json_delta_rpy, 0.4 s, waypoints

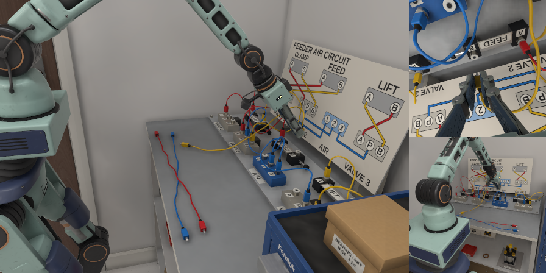R 764 -30 127, 61 -5 -79, 5 100 -2, 12. Base. Camera 272 -794 504, 23 87 -43, 97 -25 2

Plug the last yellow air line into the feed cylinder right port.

{"arm": {"position": {"x": -0.2, "y": 0.2, "z": -17.3}, "rotation": {"roll": -0.1, "pitch": 0.2, "yaw": 0.1}, "grip": 0.00}, "base": {"forward": -0.1, "left": -0.2, "turn_left": 0.0}}
